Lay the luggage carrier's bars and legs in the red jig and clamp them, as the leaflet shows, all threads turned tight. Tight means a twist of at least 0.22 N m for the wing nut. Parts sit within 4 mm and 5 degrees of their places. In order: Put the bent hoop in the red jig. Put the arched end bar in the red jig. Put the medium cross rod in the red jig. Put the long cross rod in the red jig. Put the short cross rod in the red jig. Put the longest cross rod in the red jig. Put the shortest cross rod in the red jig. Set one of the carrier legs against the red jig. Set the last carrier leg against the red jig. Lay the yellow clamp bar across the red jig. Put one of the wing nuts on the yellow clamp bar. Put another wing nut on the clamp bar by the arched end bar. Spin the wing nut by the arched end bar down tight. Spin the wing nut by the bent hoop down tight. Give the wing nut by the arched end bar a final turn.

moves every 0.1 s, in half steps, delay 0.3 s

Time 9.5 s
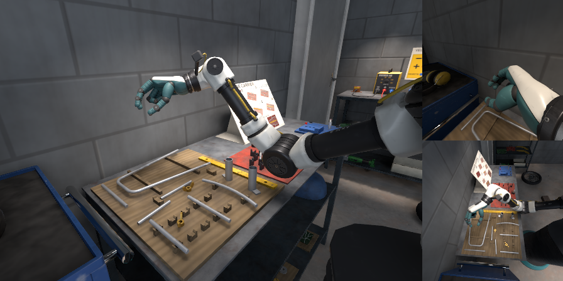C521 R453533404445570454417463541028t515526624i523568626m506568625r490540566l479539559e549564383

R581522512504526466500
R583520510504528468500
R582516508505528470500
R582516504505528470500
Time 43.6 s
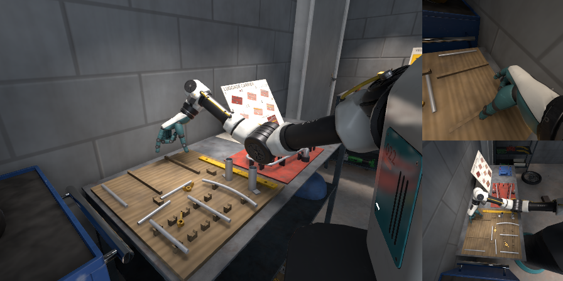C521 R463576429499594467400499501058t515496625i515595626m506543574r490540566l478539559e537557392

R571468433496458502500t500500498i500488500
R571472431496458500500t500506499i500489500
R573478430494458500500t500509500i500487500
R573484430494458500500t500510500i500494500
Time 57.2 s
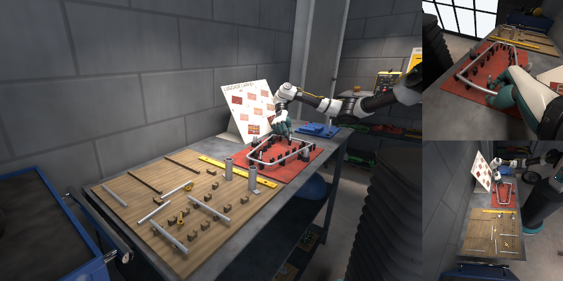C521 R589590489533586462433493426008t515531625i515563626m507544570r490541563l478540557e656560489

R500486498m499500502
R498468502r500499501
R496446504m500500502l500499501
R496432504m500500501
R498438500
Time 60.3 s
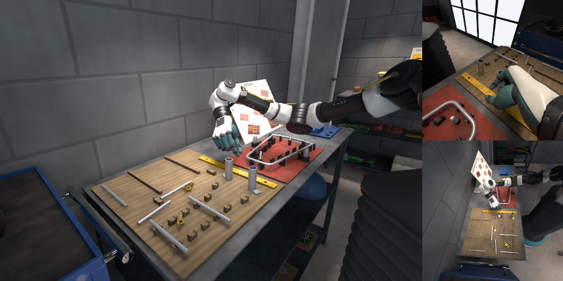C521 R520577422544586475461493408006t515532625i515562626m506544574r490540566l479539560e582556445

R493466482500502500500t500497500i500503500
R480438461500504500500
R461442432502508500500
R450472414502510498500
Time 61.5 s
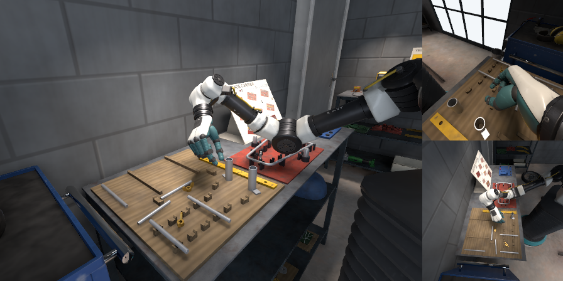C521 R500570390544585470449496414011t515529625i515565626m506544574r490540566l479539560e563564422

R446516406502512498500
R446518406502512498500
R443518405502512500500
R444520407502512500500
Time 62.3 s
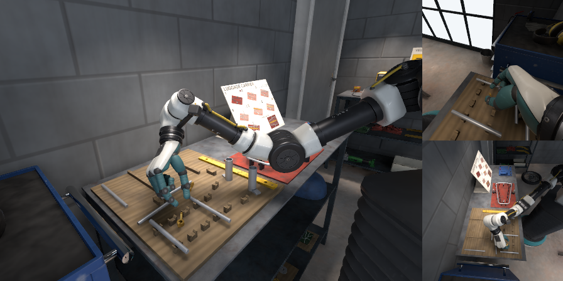C521 R477576352542584465435500424011t515529625i515565626m506544574r490540566l479539560e548561386

hold
hold
hold
hold
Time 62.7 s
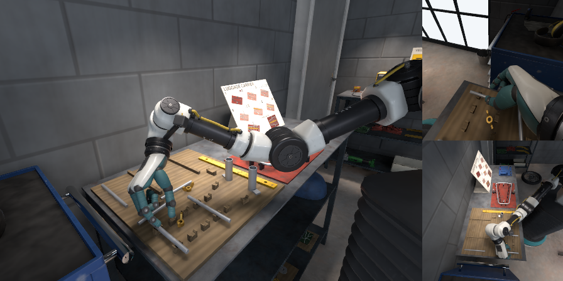C521 R471579342540584463432500426011t515529625i515565626m506544574r490540566l479539560e545555377

R508516496500502500500
R512536493
R514548491
R510542492500502500500
R508532492
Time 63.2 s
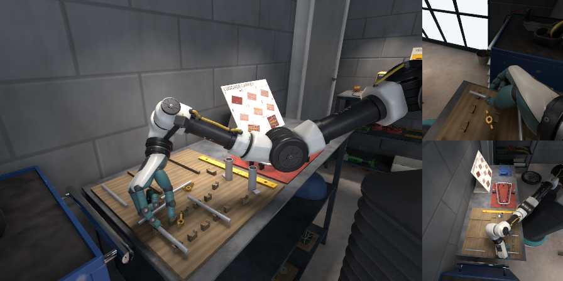C521 R471580343539584463432500427011t515529625i515565626m506544574r490540566l479539560e545556377

R508526494
hold
hold
hold
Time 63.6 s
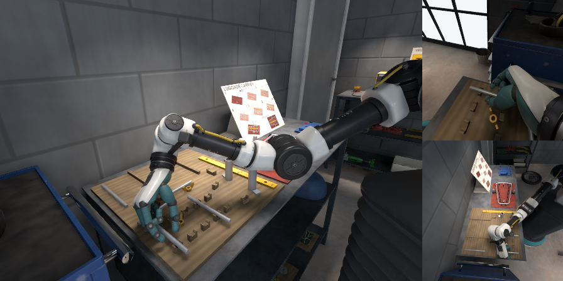C521 R473589341539584462431500428011t515529625i515565626m506544574r490540566l479539560e548561376

Rt500507500i501493500
hold
Ri500493500
Rt499506500i500493500
Rt499505500i500493500
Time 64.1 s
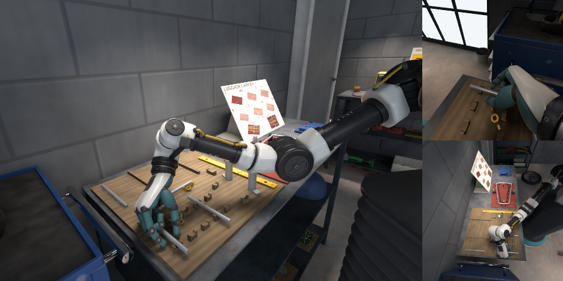C521 R473591341539584462431500428009t515530625i516564626m506544574r490540566l479539560e548562376

Rt500501499
Rt501506498i501492497m500500499l500500499
Rt502513495i502488495m500500497r500500497l501500497
Rt502518494i503486494
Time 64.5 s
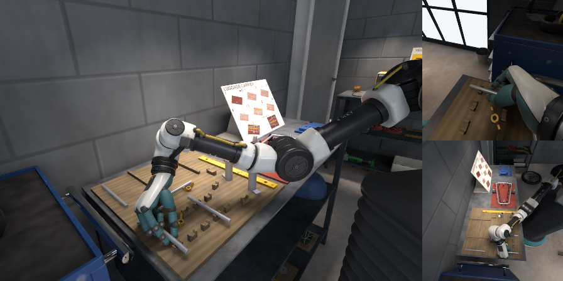C521 R473591341539584462431500428000t515536625i516557627m506544574r490540566l479539560e548562376

R504498500i502488494m500500497r500500497
Rt502517494m500500497r500500497l501501497
Rm500500497
Rm500500497r500500497
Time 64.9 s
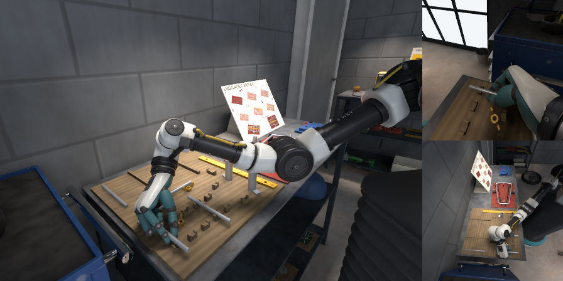C521 R473591341539584462431500428000t515535625i516553626m506544573r490540564l479539558e548562376

Rt501511496i502489496m500500497r500500497l500500498
Rm500500497l500500498
Rt500497501i499504501m500500503r500500504l500499503
R502494498t500498501i499503501m500500502r500500503l500499503
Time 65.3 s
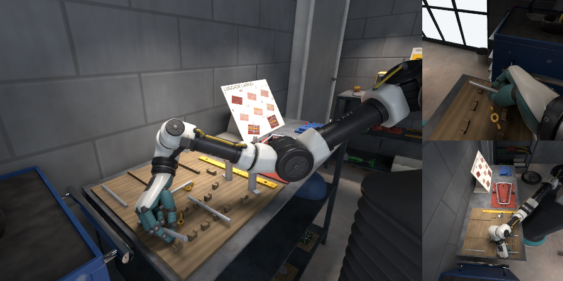C521 R473591341539584462431500428000t515541623i517551624m506544569r490540561l479540555e548562376

R502492498t500498500i499503500r500500502l500500502
Rt501489500i499511500m500500502r500500502l500500502
R504494498t501487500i499513499
Ri498513500m500500502l500500503
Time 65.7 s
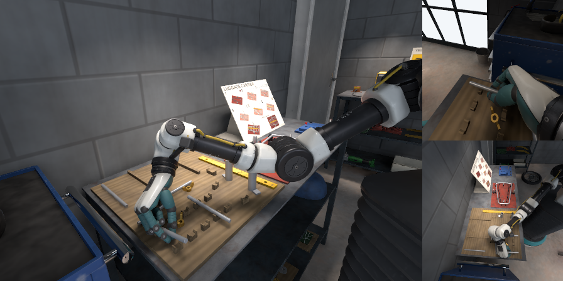C521 R473591341539584462431500428000t515539624i516554625m506544569r491540562l479539556e548562376

Rt499496500i499505500m500500502r500500502
Ri500500501m500500502
Rm500500502
Rm500500502r499501501
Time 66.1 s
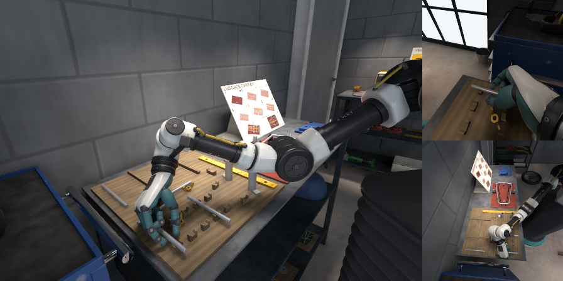C521 R473590341539584462431500428012t516528624i515566625m506544571r491540564l479539558e548562376

R500496500502498500500
R496496500
R494496500500496500500
R498496500500498500500
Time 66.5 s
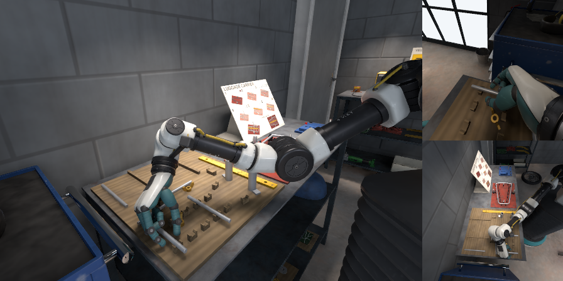C521 R473590341539584462431500428012t515527624i515566626m506544573r490540565l479539559e548562376

hold
hold
hold
Rt500503501i500494500
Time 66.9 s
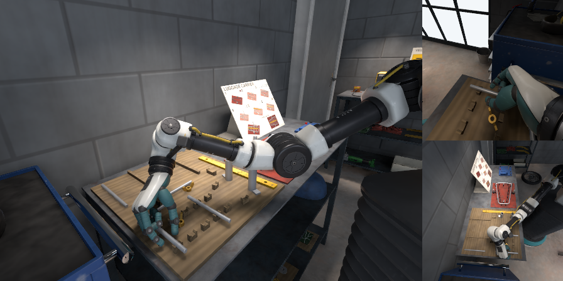C521 R472590341540584463432500426012t515527624i515566626m506543574r490540566l479539559e547559376

hold
Rt500504501i500494500
Rt501505500i501493500
Rt501506500i501494500
Rt500506500i501493500
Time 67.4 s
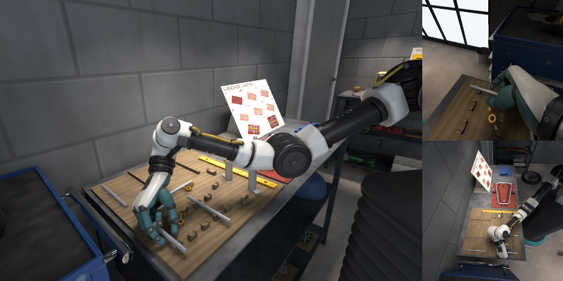C521 R472590341540584463432501427009t515529625i515562626m506544574r490540566l479539559e547559376

Ri501494499
Rt500506498i501493497
Rt501511496i502488495m500500497r500500497l500500498
Rt502516494i503485494l501500497
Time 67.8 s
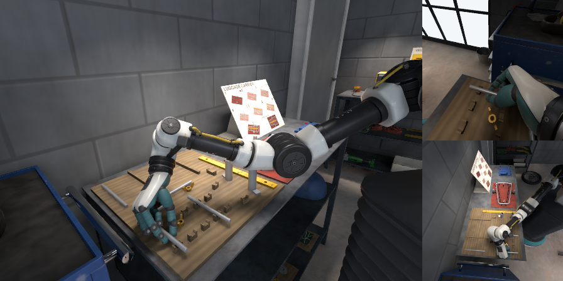C521 R472590341540584463432501427001t515534625i516556627m506544574r490540566l479539559e547559376

Rm500500497
Ri502484494m500500497r500500497l501501497
Rm500500497
Rm500500497r500500497l500500498
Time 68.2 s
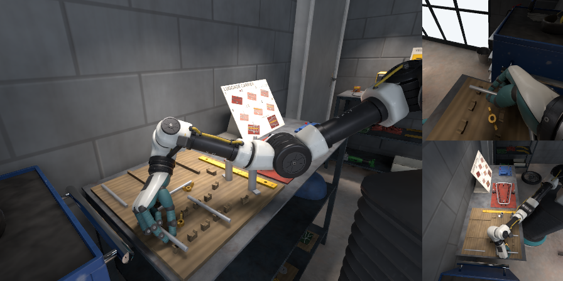C521 R472590341540584463432501427000t515535625i516555626m506544573r490540565l478539558e547559376

Rm500500497r500501497l500500498
hold
R502488498m500500497r500501497l500501498
R502472498
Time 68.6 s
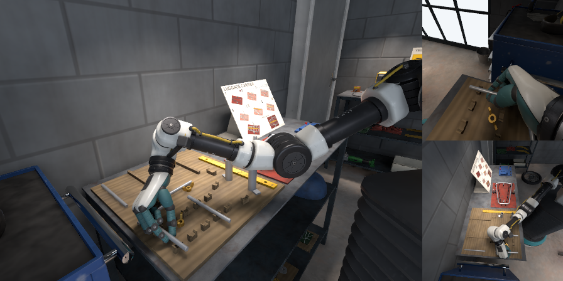C521 R472590341540584463432501427000t515535624i516554626m506544568r490540561l479540555e547559376

R502452498m500500497r500501498l500501498
R502438498
R502442500
R504464500m500501499r500501499l500501499
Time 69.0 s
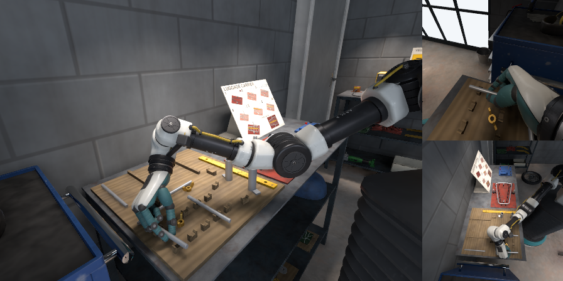C521 R472589341540584463432501427000t515535624i516554626m506544566r490541558l478540553e547559376

hold
hold
hold
R502496498 B499500499
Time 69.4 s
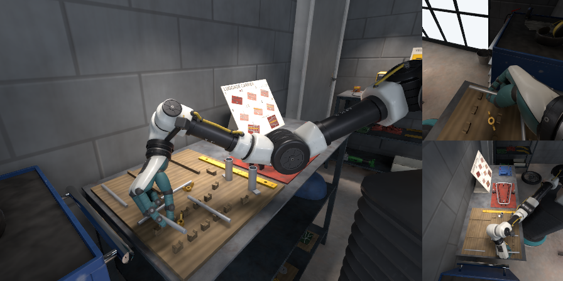C521 R472579341540584464432501427000t515535624i516554626m506544563r490542557l478541551e545557376

B491497492
B477493479
B463488466
B453485457
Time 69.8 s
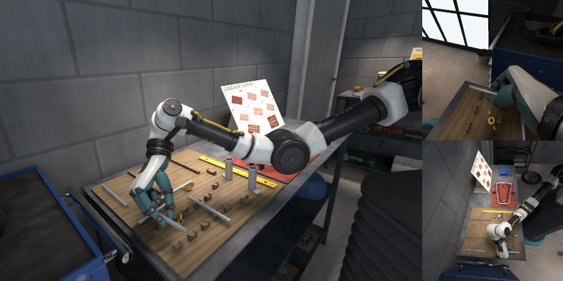C521 R472579341540584463432501427000t515535624i516554626m506545563r490542556l478542550e545557376

B450484455
B455486459
B467490470
B483495484
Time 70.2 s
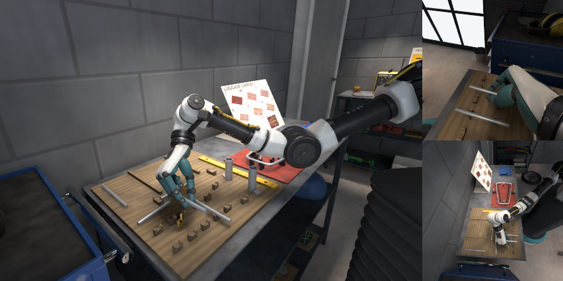C521 R485579361537584460426501433000t515535624i516554626m506545563r490542556l478542550e562558389

hold
hold
hold
hold
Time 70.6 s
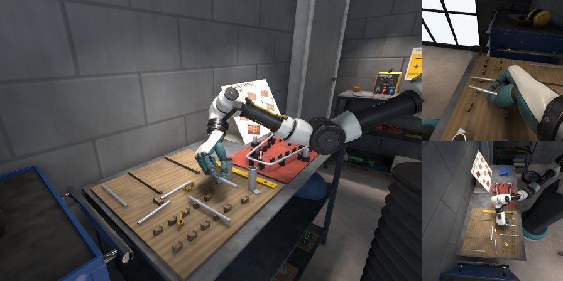C521 R504578380533584457420500440000t515535624i516554626m506545563r490542556l478542550e580556401

hold
hold
hold
hold
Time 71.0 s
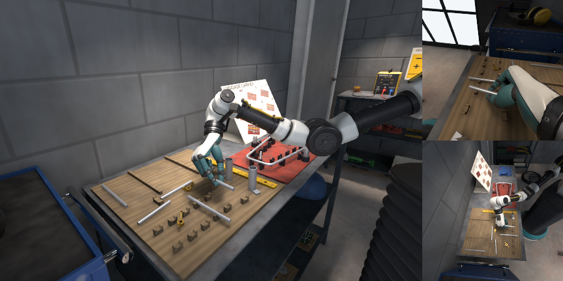C521 R501580379534584457420501439000t515535624i516554626m506545563r490542556l478542550e580557401

hold
hold
R514458507
R529426519
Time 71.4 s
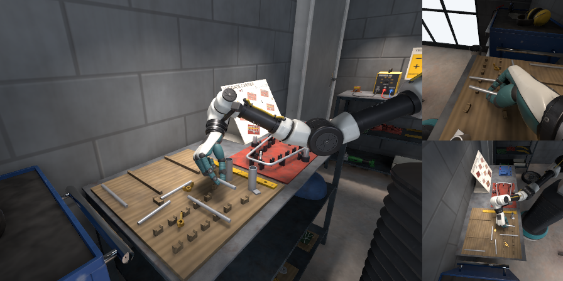C521 R502579379533584457420501439000t515535624i516554626m506545563r490542556l478542550e580557401

R554428539500498502500
R577464554
R591490568502496500500
R593496572
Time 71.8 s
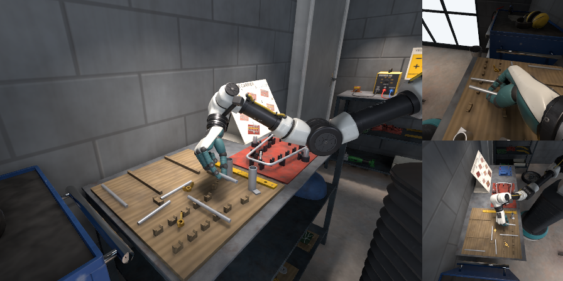C521 R504573381533584457420500440000t515535624i516554626m506545563r490542556l478542550e580557402

R591498572500496498500
R591498572500496498500
R590498574500494500500
R588500576
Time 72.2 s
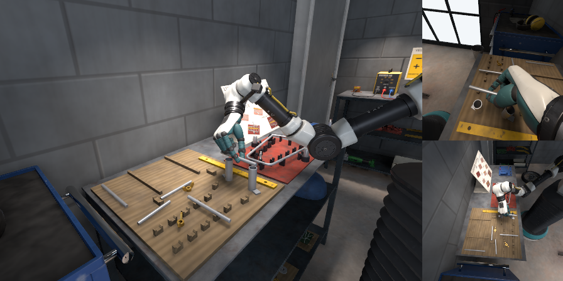C521 R517568391533585458421500438000t515535624i516554626m506545563r490542556l478542550e589567414

R584502582500494500500
R580502586
R574504589500494500500
R570506593500492500500
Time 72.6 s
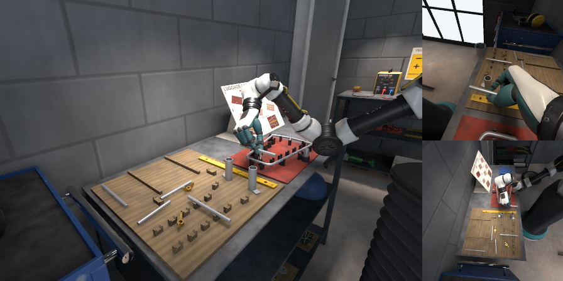C521 R536569408533585460423500436000t515535624i516554626m506545563r490542556l478542550e604571434

R562506593502492500500t504515495i503485494r500501500
R559506597502492502500
R555508598502492502500
R553512598502492502500
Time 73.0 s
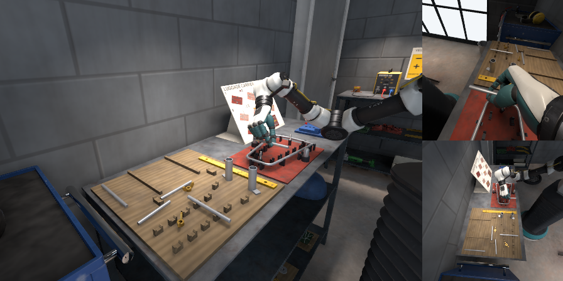C521 R551570425534586461426500433000t515535624i516554626m506545563r490542556l478542550e623564455

R546526588502492502500
R537538570
R524532541500496500500
R511514518
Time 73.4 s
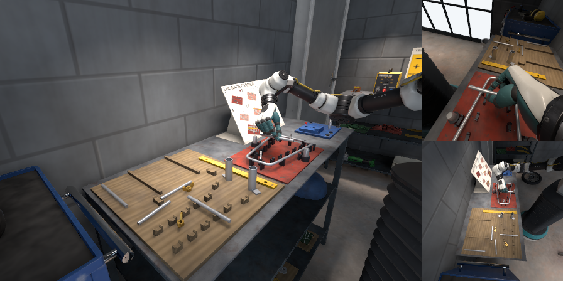C521 R560572442535586464429500430000t516535624i518554626m506545563r490543556l478542550e636551467

R504500502502498500500
hold
hold
R502496498
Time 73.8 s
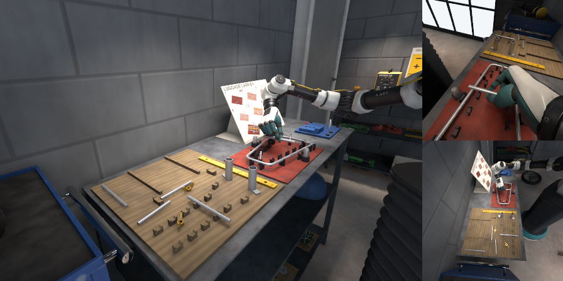C521 R566579455536587465431499427000t516535625i518554626m506545563r490543556l478542550e640548469

hold
R500504498502502502500
R500516498504506504500
R500528498506510506500
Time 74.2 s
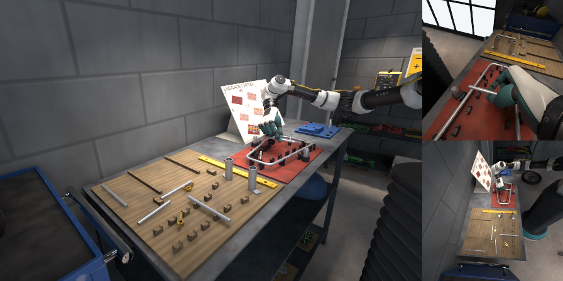C521 R567579455536587466431500427000t516535625i518554626m506545563r490543556l478542550e640548469

R500532498506512506500
R500530498506508506500
R500522498
R500516498
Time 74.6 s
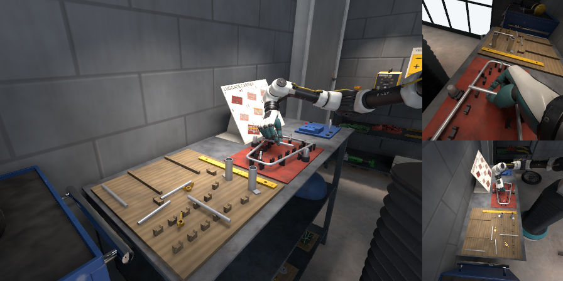C521 R566583455532589467428500430000t516535624i518554626m506545563r490543556l478542550e642547470

R500512498500502500500
R502510498t501508498i500492498
Rt501500500i500499500
Rt500498500i500502500
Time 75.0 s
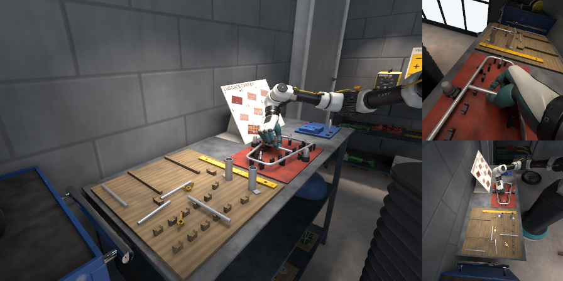C521 R566588455530590468427500432000t516535624i518554626m506545563r490543556l478542550e644548470

Rt500496500i500504499
Rt500494500i499508499m500499503r500499502l500499501
Ri499508499r500500504l501497503
Rt499499500i498505500m500499507r500499504l500498504
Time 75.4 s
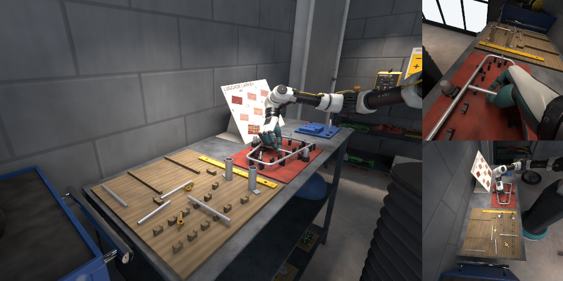C521 R566590455530590468426500433002t516533625i517556626m506545563r490543556l478542550e645548469

Ri499501500m500500504r500497504l501498506
Rm500500503r500497504
Rm500500502r500499504l501500504
Rm500500502r500500504
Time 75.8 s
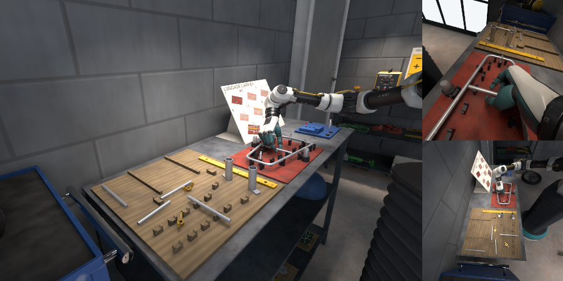C521 R566590455530590468426500433010t516529625i516564626m507543568r490542560l478540554e645548469

Rm500500502r500500502l500500502
Rm500500502r500500502
R500492498t500498500i499502500m500500502
R496468496m500500502
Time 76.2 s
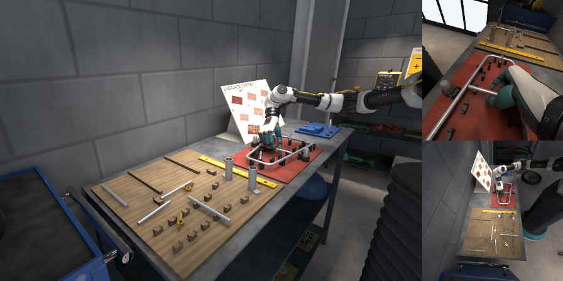C521 R566590455530590468426500433008t515530625i516563626m507543570r490540565l479539558e645548469

R488446491m500500502
R466444464500498502500
R445460433
R430472409502498502500
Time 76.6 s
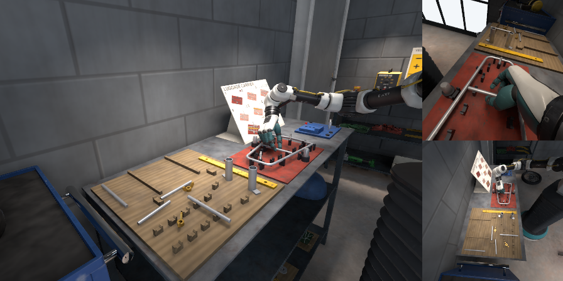C521 R565588455530590468426500433010t515529625i515565626m507543572r490540566l478539559e644548470

R427476405502498502500
R427478405502498502500
R430478407502496502500
R429480405
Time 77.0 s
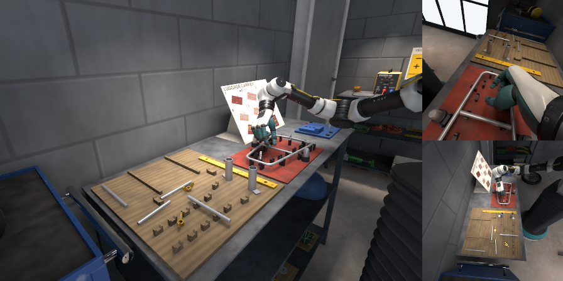C521 R554579442529590469427500432011t515528625i515565626m507543574r490540566l478539559e633557463

R429482405502498502500
R429486405502498502500
R429488405
R430492407502498502500
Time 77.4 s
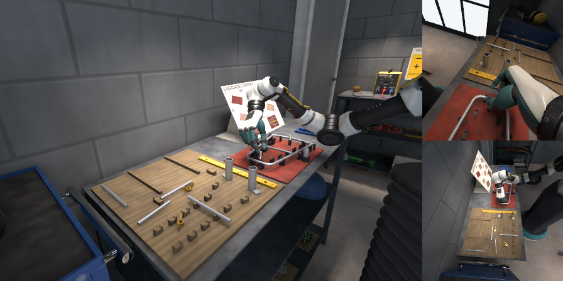C521 R541576427529591470428500430011t515528625i515565626m507543574r490540566l478539559e613568446

R427496405502498504500
R429500405502496504500
R429502405
R430504407502498502500
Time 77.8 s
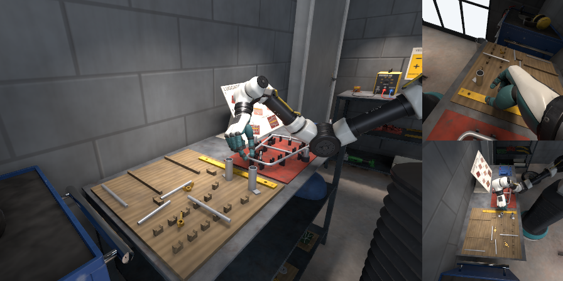C521 R527574409529591471429500430011t515528625i515565626m507543574r490540566l478539559e596569425

R428506407502498504500
R428510407502498504500
R432510409502498504500
R440508421
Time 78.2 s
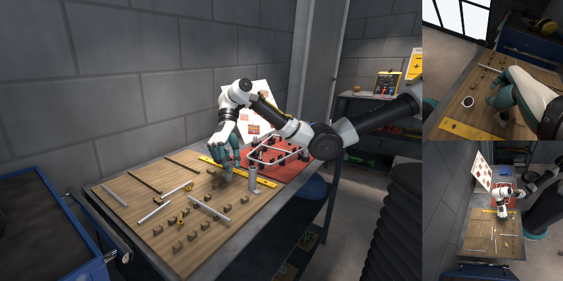C521 R511576389529592472431500428011t515528625i515565626m507543574r490540566l478539559e585563407

R449506434502500504500
R455506446502500504500
R470502463
R487500481
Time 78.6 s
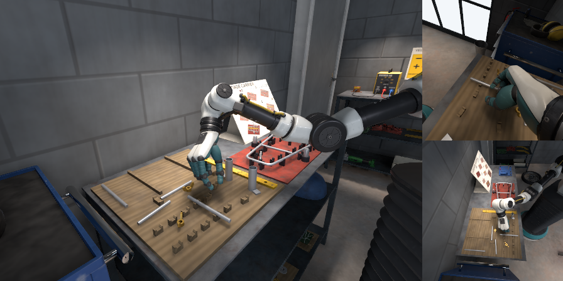C521 R499578373529592474432500427011t515528625i515566626m507543574r490540566l478539559e577550394

hold
hold
R502496500
hold
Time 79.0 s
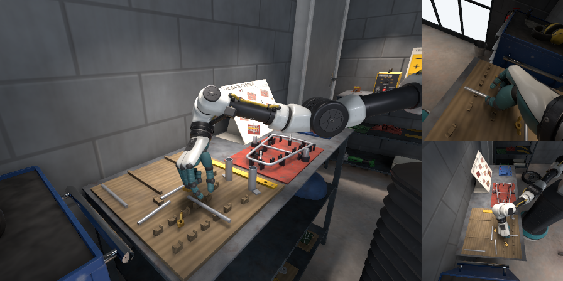C521 R493579366528593475433501426011t515528625i515566626m507543574r490540566l478539559e573538389

hold
R504516498500502500500
R506534498
R508544496500502500500
